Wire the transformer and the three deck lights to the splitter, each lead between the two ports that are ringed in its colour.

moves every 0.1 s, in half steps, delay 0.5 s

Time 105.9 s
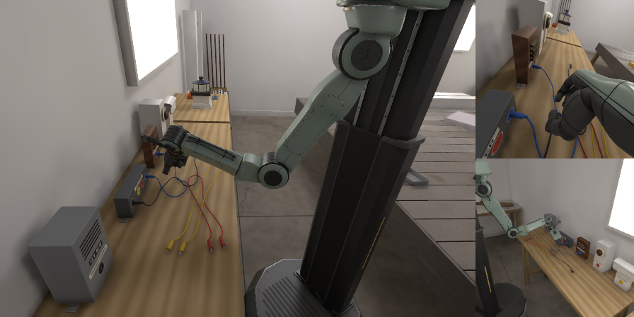C529 R431641478466594506520501598011t522535629i523578630m508553589r486549580e531608431

hold
hold
hold
hold
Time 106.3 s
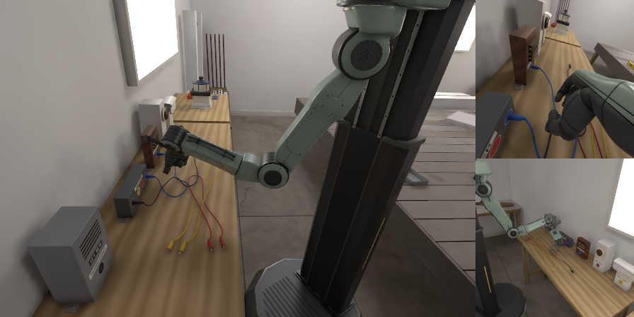C529 R431641477467594506520501598011t522535629i523578630m508553589r486549580e531608431

hold
hold
hold
hold
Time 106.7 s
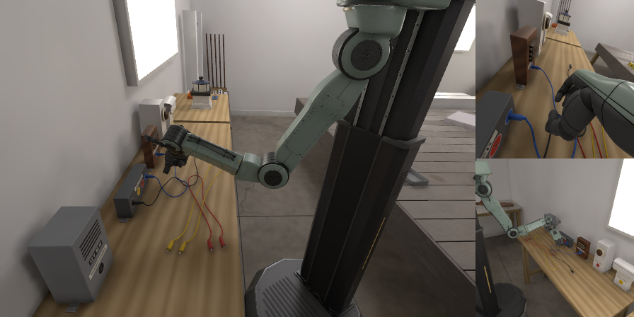C529 R431641477466594506519501598011t522535629i523578630m508553589r486549580e531608431

hold
hold
hold
hold
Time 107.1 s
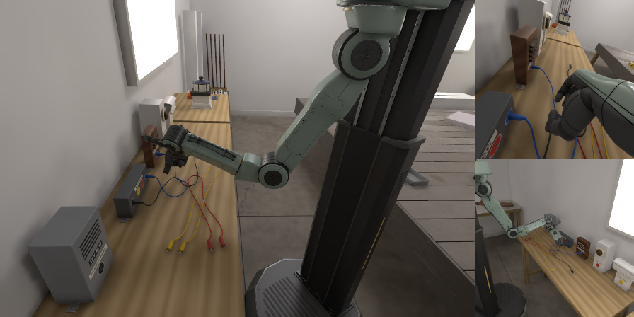C529 R431641477466594506519501598011t522535629i523578630m508553589r486549580e531608431

R507500522500504500500t500496500i499503500
R517500546500510500500t500495500i499504500
R527498569500514500500
R532498582500518500500
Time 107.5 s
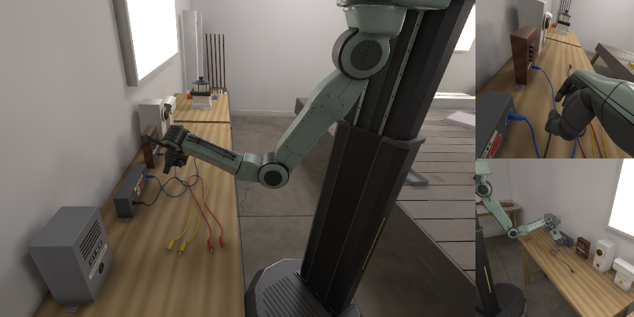C529 R431641477466594506519501598011t522535629i523578630m508553589r486549580e531608431

R534500588500520500500i500501500
R535500590502520499500
R535498590502520499500
R536498592503520501500
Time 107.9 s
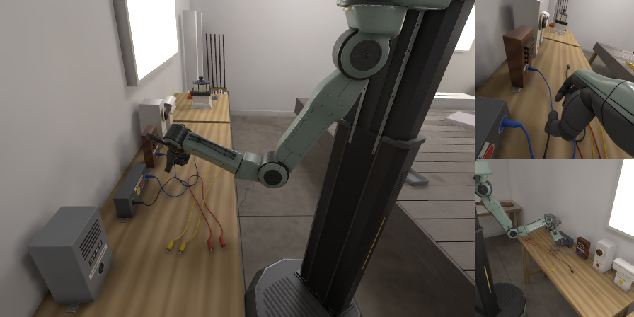C529 R435641486467594508525501597017t522531629i523581630m508553589r486549580e532608433

R536500592503520501500
R536502592500522500500
R535504590500522500500
R535506590502520499500
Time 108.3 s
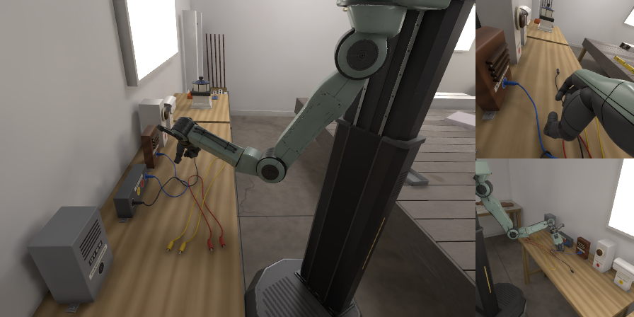C529 R442641504469594512538501593018t522530629i523582630m508553589r486549580e531607440

R532510587502518499500
R531514581502518499500
R525514565503514501500
R519510545503510501500
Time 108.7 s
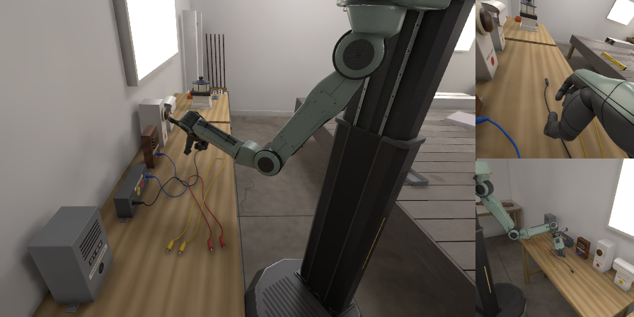C529 R450641524470594517552501585018t522530629i523582630m508553589r486549580e529604449

R510506522
R502500506500502500500
hold
hold
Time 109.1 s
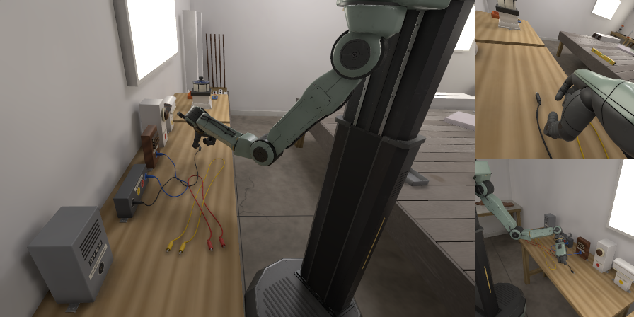C529 R457644543474594521563500578018t522530629i523582630m508553589r486549580e527600457

R502500499
hold
hold
hold
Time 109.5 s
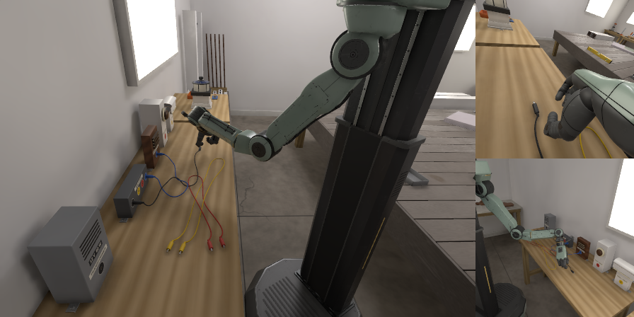C529 R459645548474594522566500575018t522530629i523582630m508553589r486549580e526599459

hold
hold
R483514514500502500500
R468530527
